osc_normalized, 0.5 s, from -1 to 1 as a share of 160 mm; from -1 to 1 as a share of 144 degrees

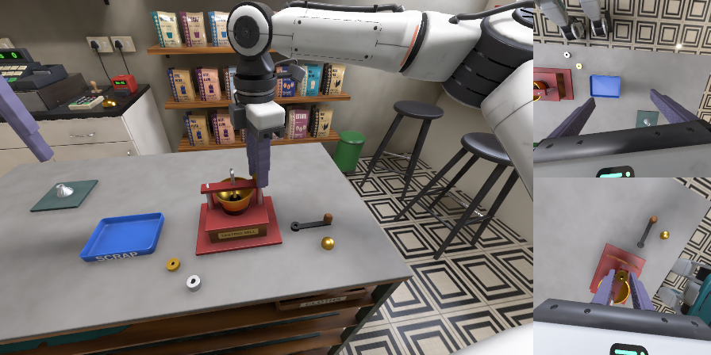R 489 -136 155, 0 0 -100, -100 -7 0, 35. L 530 270 265, 0 0 -100, 0 100 0, 128. Base. Camera 150 -30 434, 73 -27 -63, -35 -94 0

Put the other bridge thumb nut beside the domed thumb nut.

[0.001, 0.000, -0.001, 0.000, -0.001, -0.441, 0.46, 0.000, 0.000, 0.000, 0.000, 0.000, 0.000, -1.00, 0.000, 0.000, 0.000]
